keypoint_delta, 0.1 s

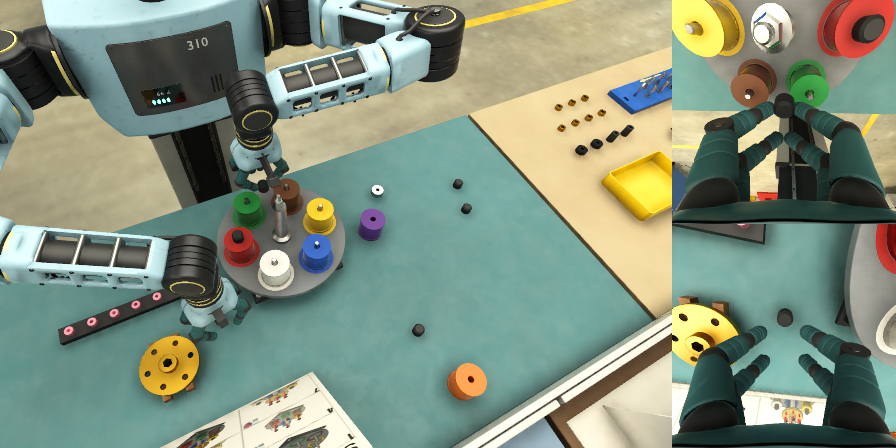R -163 724 241, 0 100 0, 80 0 59, 33, tips 19 -25 131, 19 24 131, -19 25 131, -19 -24 131. L -108 620 497, -6 98 17, -90 3 -44, 17, tips 19 16 131, 19 -17 131, -19 -8 128, -19 8 128. Base. Camera 783, 6 84 53, 100 -7 0

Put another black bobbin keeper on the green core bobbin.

R500500500496500497503500503t500500500i500501501m500500500r500500500 L465511493510500506483501493t500496499i500508498m500500500r500500500 B500500500
